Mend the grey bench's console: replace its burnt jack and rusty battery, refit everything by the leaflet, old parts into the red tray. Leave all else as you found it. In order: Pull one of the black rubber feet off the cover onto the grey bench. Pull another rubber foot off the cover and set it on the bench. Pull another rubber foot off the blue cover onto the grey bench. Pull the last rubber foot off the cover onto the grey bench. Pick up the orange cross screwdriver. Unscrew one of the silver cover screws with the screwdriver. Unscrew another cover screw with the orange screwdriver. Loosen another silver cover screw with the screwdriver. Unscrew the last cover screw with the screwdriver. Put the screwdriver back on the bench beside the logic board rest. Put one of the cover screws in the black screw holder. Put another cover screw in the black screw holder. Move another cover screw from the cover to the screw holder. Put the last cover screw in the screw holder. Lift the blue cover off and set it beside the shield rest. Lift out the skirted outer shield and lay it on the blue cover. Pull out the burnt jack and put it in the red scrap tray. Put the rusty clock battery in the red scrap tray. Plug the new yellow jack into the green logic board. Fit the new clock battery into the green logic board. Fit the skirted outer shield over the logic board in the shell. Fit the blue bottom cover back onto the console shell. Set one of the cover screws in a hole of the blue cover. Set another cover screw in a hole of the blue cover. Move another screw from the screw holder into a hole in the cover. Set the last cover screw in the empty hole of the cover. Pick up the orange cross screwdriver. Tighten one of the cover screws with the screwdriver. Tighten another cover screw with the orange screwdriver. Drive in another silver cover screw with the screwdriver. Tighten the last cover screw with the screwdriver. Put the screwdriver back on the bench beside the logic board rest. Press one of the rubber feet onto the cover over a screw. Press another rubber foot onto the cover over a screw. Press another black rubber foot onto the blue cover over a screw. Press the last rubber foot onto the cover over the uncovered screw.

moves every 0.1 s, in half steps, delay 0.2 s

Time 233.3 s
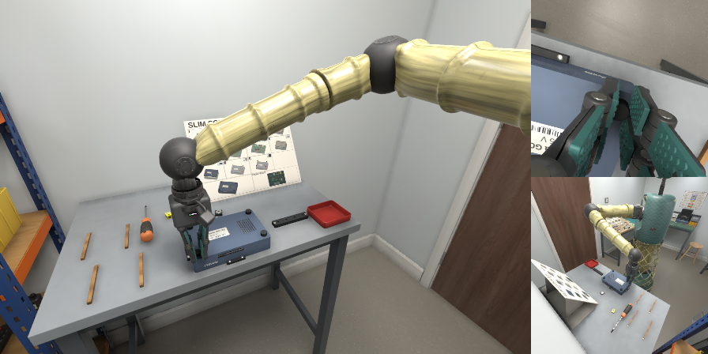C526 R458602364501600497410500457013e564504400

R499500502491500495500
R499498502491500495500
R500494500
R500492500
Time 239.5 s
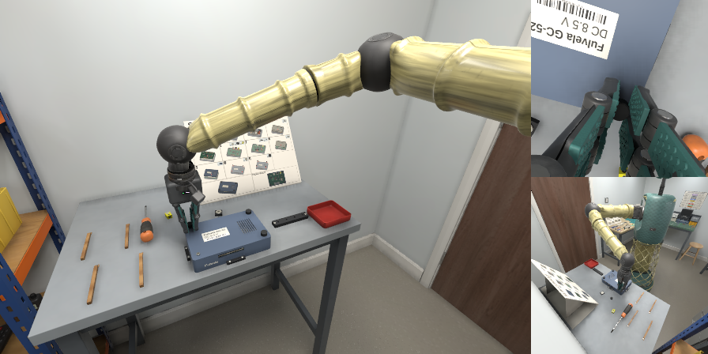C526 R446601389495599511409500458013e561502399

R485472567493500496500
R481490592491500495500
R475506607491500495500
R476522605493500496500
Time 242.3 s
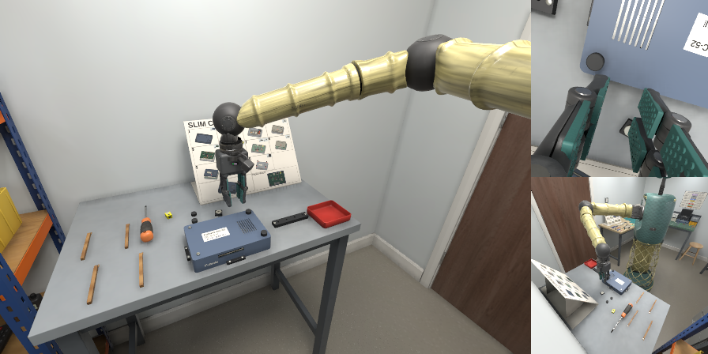C526 R480594410499600501410500457031e595503405

R517538493
R502530496
R498518499500500500469
R500506500500500500500
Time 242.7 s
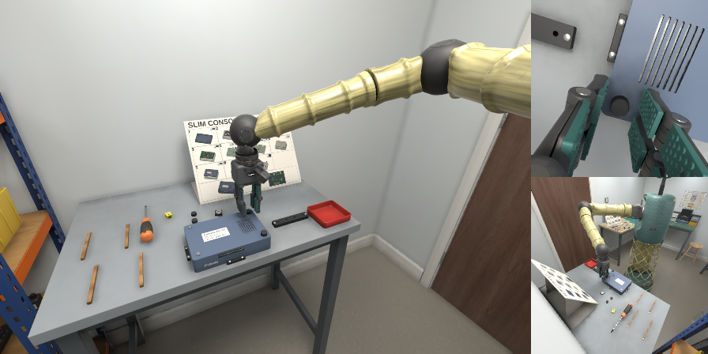C526 R486602408500600500410500457031e599505405

hold
hold
hold
hold
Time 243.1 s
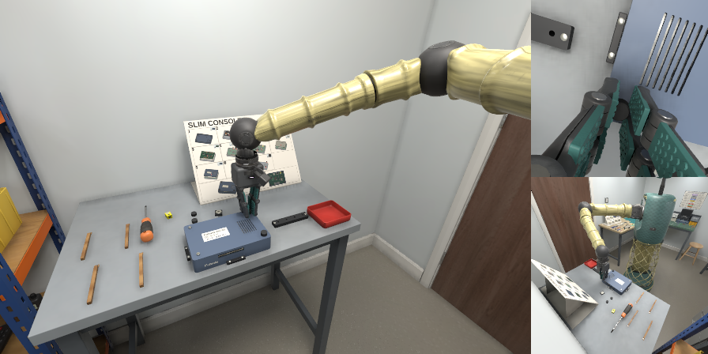C526 R486602408500600500410500457013e599505405

R501500498504500502500
R501498498507500504500
R501498498510500503500
R500498496512500504500
R499498497511500506500
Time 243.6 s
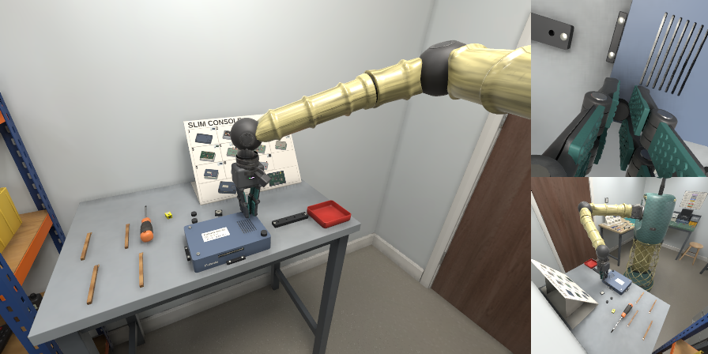C526 R486602408498600503409500457013e600505405

R499498497509500505500
R501494498
R501492498
R499492497502500501500
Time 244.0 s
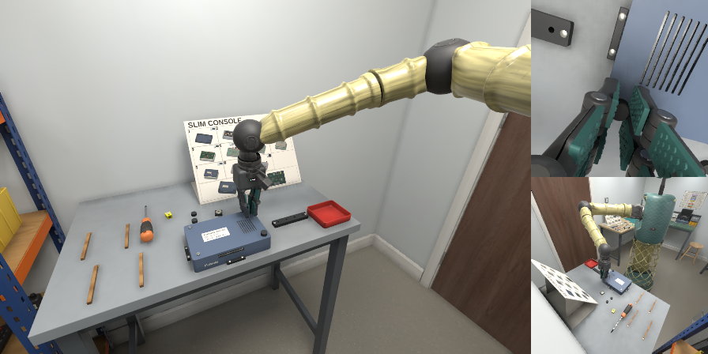C526 R486602408495599510409500458013e602504405

hold
hold
R500500500
R499498502498500499500
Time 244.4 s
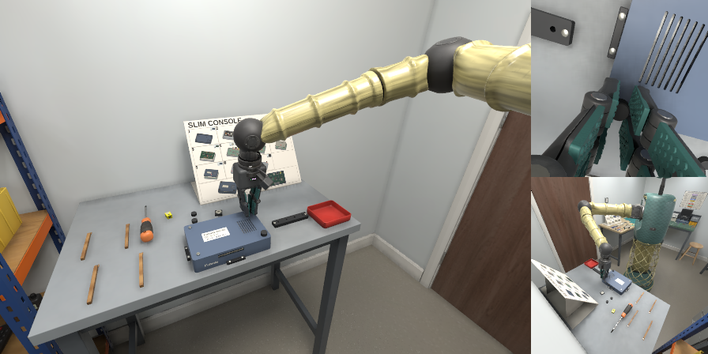C526 R486600408495599511409500458013e602503405

R497488510496500498500
R490480524495500497500
R482482547493500496500
R475494564491500495500e468512501
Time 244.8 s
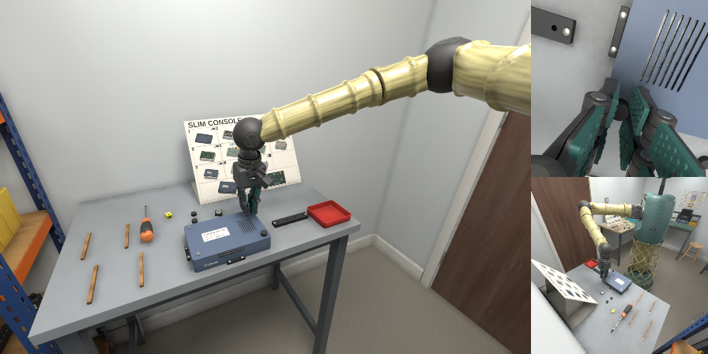C526 R486600409495599510409500457013e602503405

R473512572491500495500
R475528568491500495500
R482542542495500497500
R492552514498500499500
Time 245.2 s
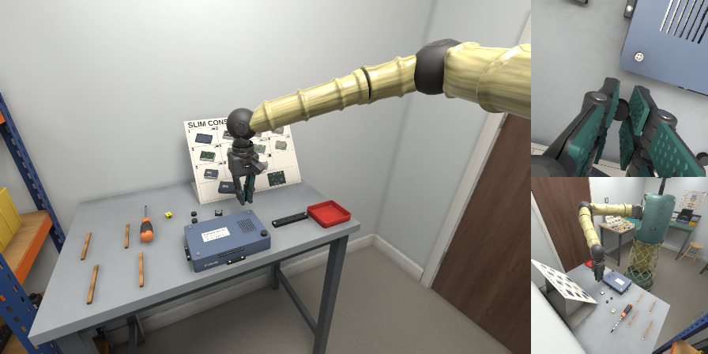C526 R480599423499600502410500457013e592506405

R500550500
R501538498
R501526498
R501516498500500500518
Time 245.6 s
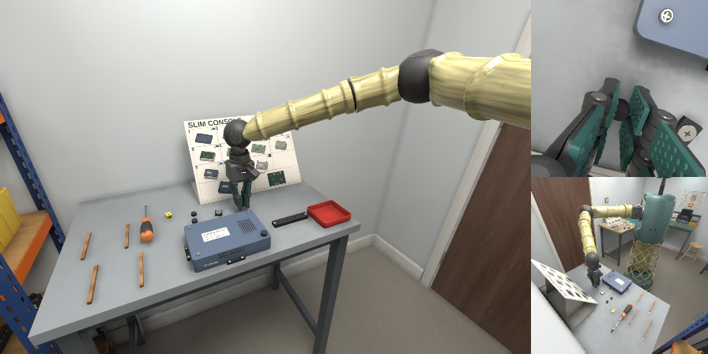C526 R479610427500600500410500457013e589511405

hold
hold
hold
R498502499
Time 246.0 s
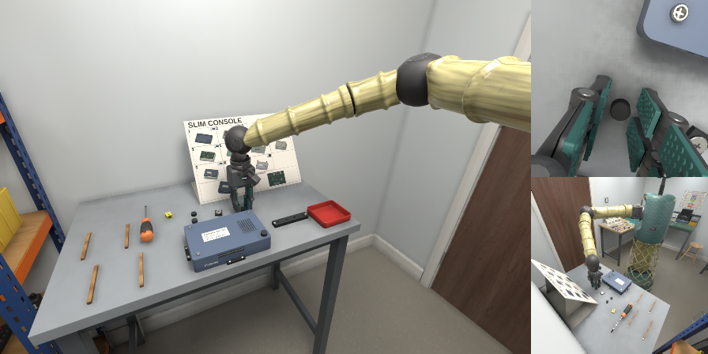C526 R479612427500600500410500457030e589511405

hold
hold
R498480499
R499454497
R501426494
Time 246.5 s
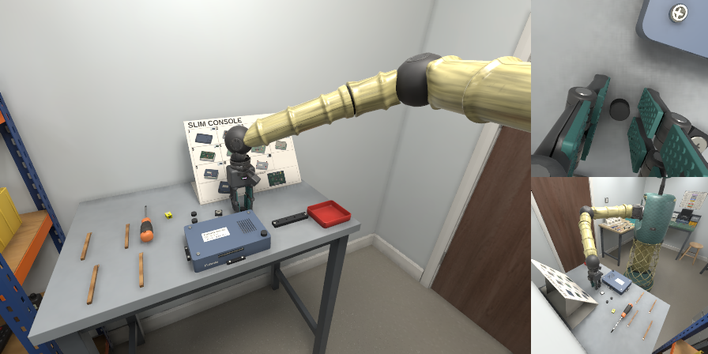C526 R479611427500600500410500457031e589511405

R508414481
R521428448
R536456411e555478500
R547478391e559490500
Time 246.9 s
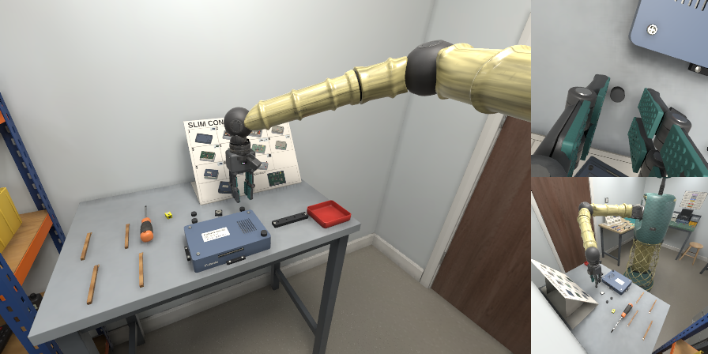C526 R481595422500600500410500457031e595503405

R547490387e548492499
R546500388e539496498
R544508392e537504499
R538518407
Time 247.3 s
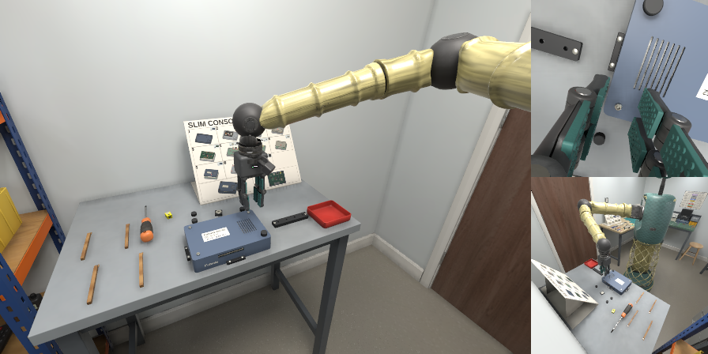C526 R491593399500600501410500457031e606501405

R532528427
R519538456
R505540482
R500530496
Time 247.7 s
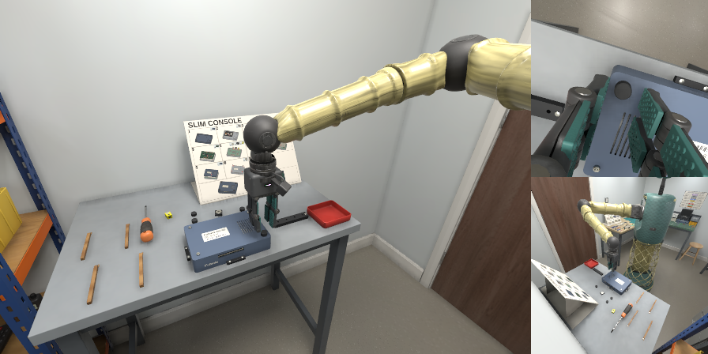C526 R498598384500600501410500457031e609503405

R499516497500500500469
R501506498
hold
hold
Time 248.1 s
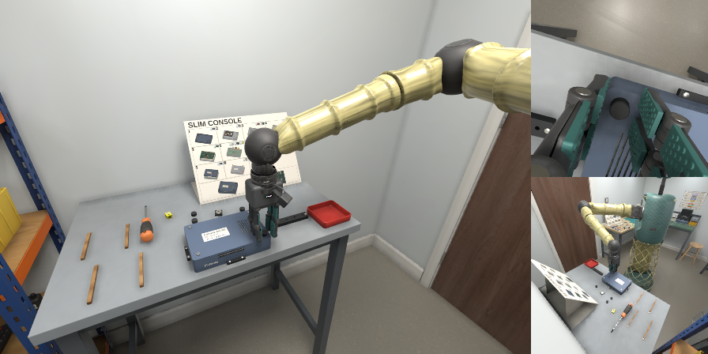C526 R498602383500600500410500457019e608504405

hold
hold
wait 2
R498500499495500497500
R497498501491500495500
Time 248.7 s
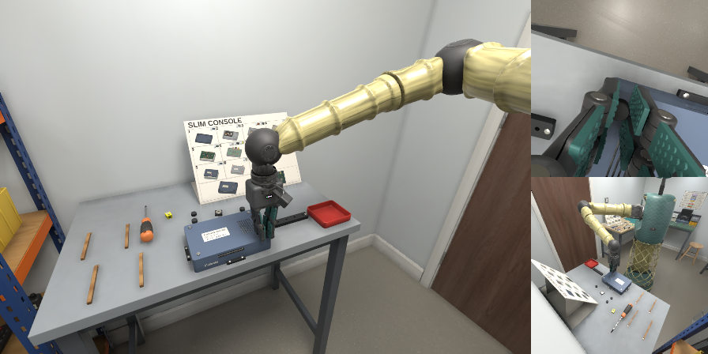C526 R498602383500600500410500457013e608504405

R497498501490500497500
R499500502490500497500
R499498502491500495500
R499498502491500495500
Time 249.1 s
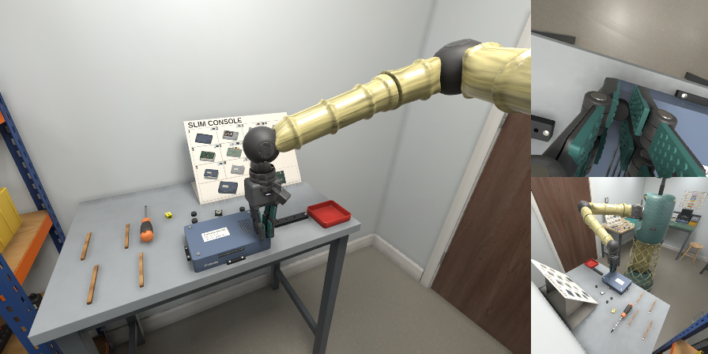C526 R497602383502600494410500457013e608505405

R497494501
R500490500498500499500
hold
hold
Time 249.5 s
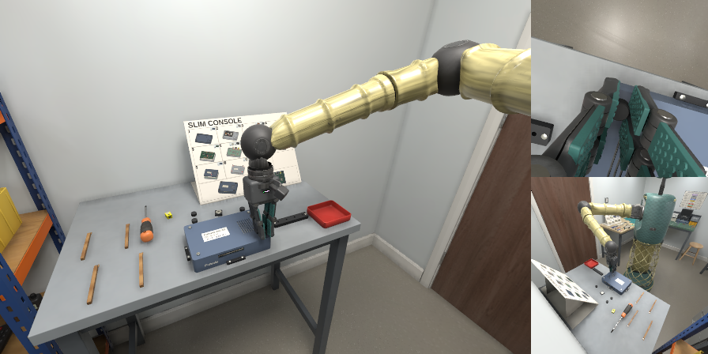C526 R497601384505599489410500457013e607505405

hold
R497484514502500501500
R494470533504500502500
R490470562506500501500
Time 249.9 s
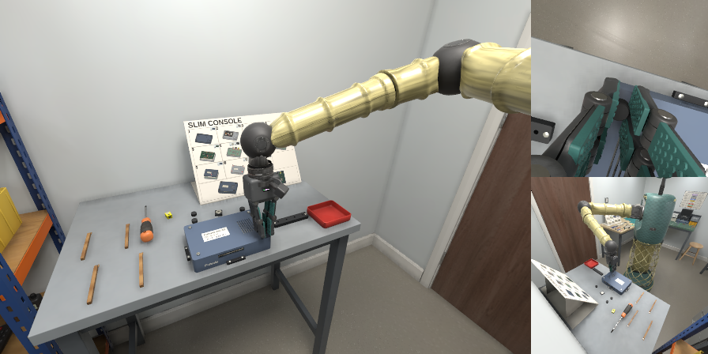C526 R497600384505599489410500457013e607504405

R485482587508500502500
R481492608507500504500e493504501
R480500619507500504500e490510502
R481514617507500504500
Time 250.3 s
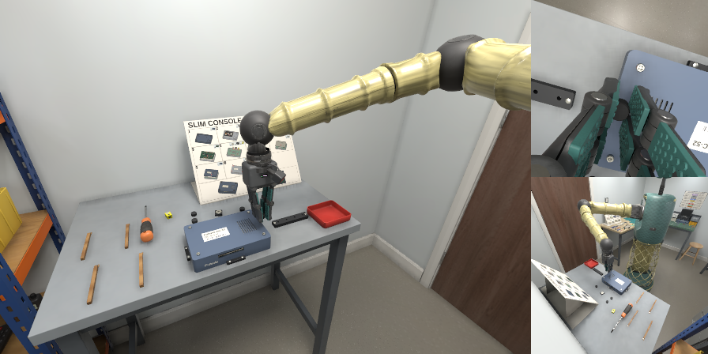C526 R495595399503600493410500457013e607503405

R482528606510500503500
R489550571510500503500
R493562535
R498562512505500503500
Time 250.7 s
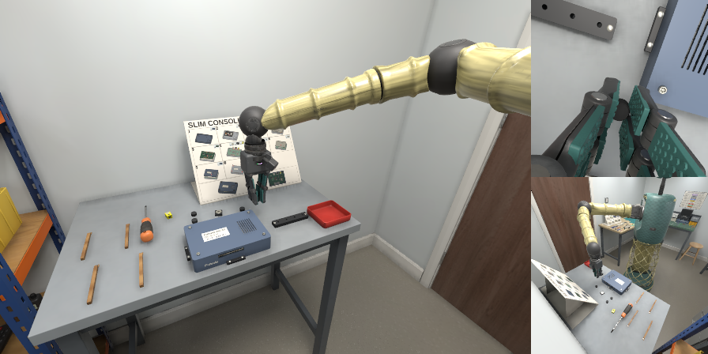C526 R491599423501600497410500457013e602506405

R499550502
R500532496
R499516497500500500518
hold
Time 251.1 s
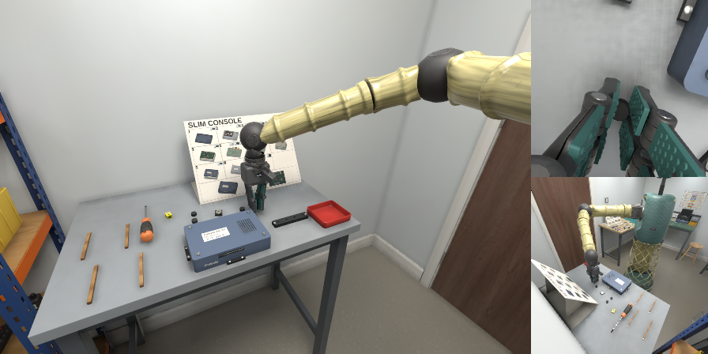C526 R491612426500600500410500457012e600510406

hold
R499502497
hold
hold
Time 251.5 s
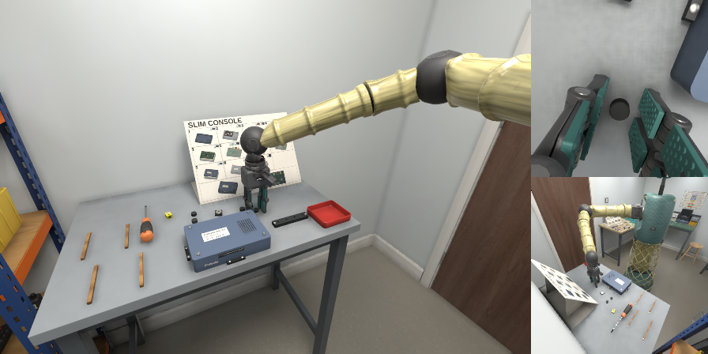C526 R491612426500600500410500457031e600510406

R499480497
R496456498
R487430495
R473422488e489478499
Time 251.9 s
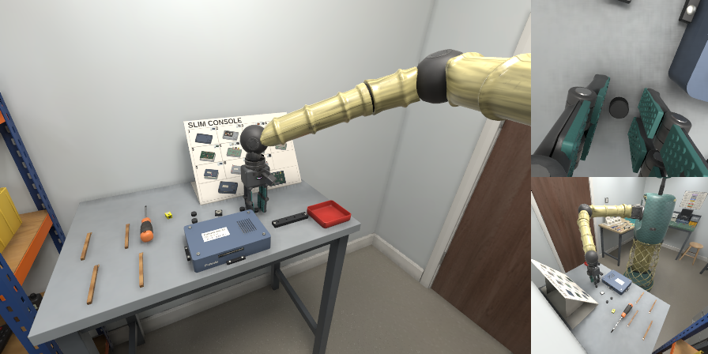C526 R490608426500600500410500457031e601508405

R435434477
R405458465500500500520
R387474460
R386480460
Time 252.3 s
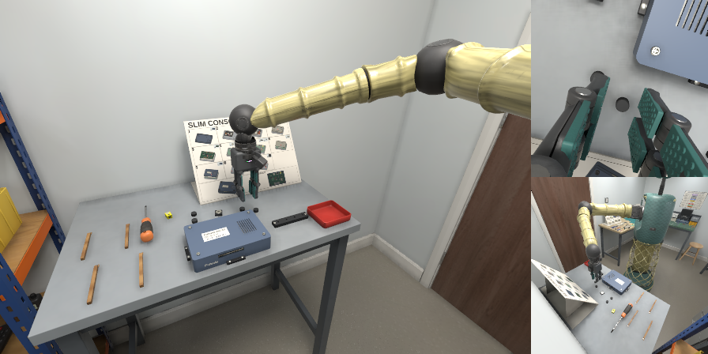C526 R478595421500600500410500457034e592503405

R387484458500498500500
R386490460
R384496459
R386498460
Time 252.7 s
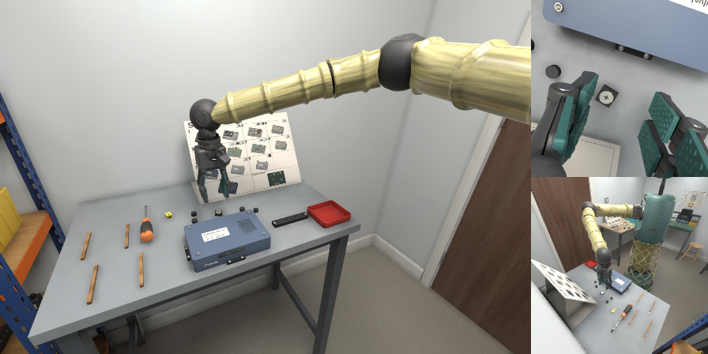C526 R453591413500600499410500457051e568502401

R386500458
R388502459
R395508463
R406512468
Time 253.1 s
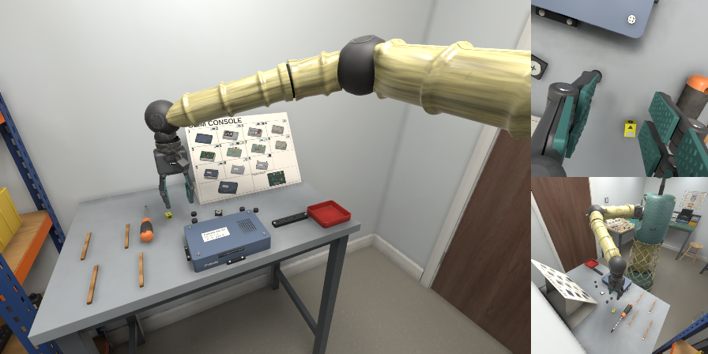C526 R429592404501600499410500457051e544505392

R427518475502498501500
R449522482
R472514492
hold
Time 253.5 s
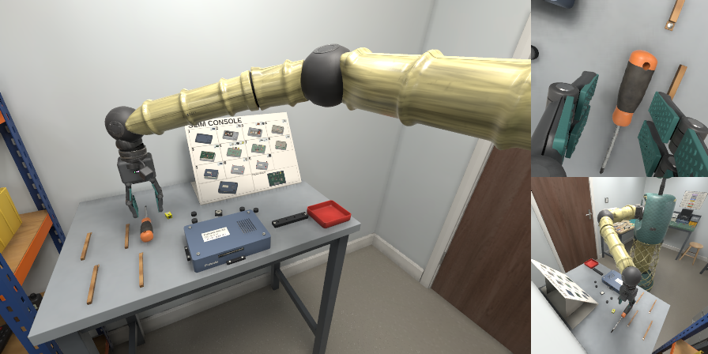C526 R412595398501600499410501456051e527510383

hold
hold
R501516494500504500500
R501534489500506500500
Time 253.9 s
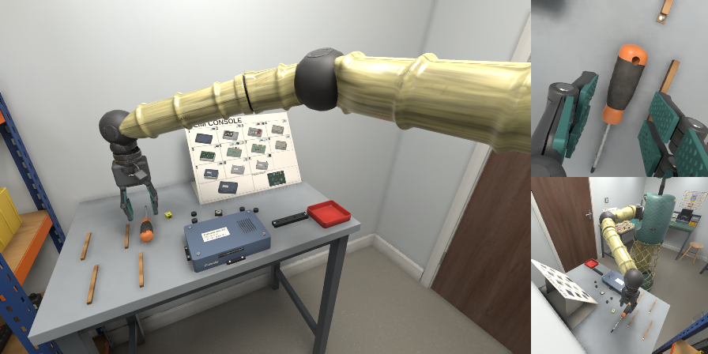C526 R411596398500600500410500456051e526510382

R501548489
R500550496
R501546498
R500538500
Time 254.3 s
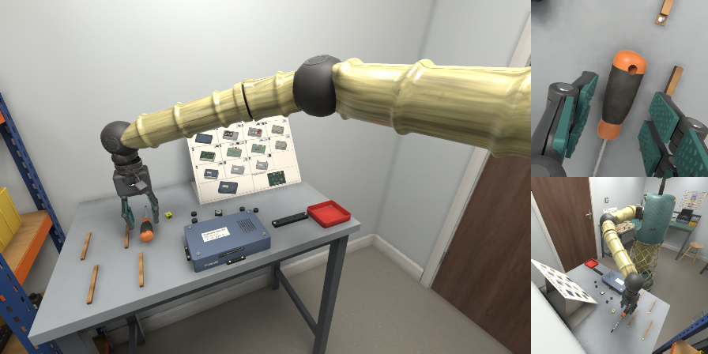C526 R411605396500600500409500458051e525515382

R500522500
R500512500
hold
R501502498
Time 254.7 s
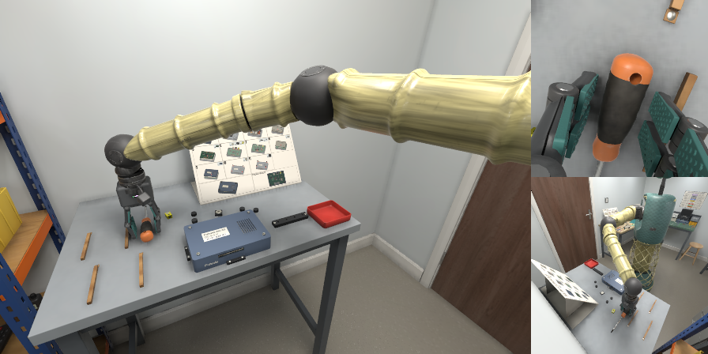C526 R411611396500600500409500458051e525518381

R501500498502500501478
hold
R500498500500500500500
hold
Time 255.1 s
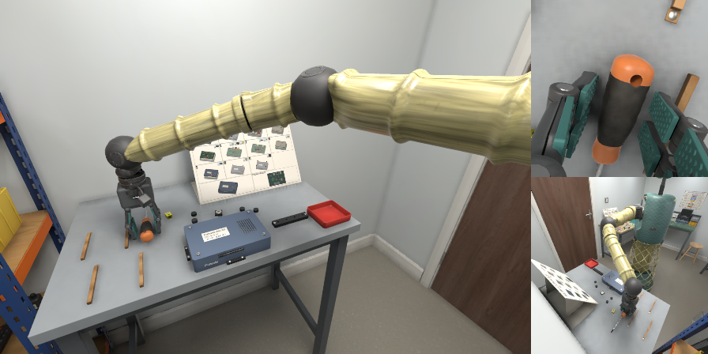C526 R411611396500600500409500458035e525518381

R500500500500500500494
hold
hold
R500478500
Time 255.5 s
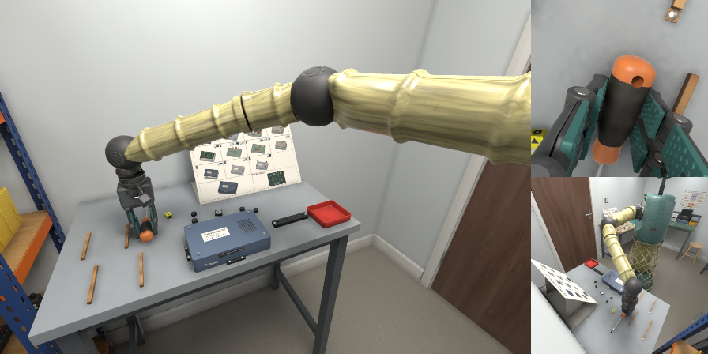C526 R411611396500600500409500458032e525518381

R501452498
R499424497
R501408494498504499500
R504400480488524496500
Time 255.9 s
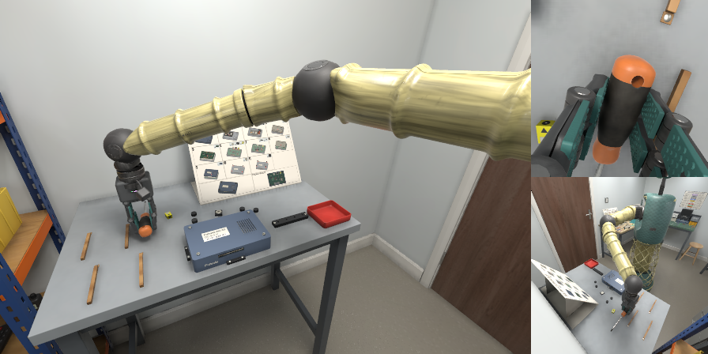C526 R411602396500600500409500458032e526513383

R511402463477548492500
R516410445469564495500
R520424432465572497500
R523438417463574501500
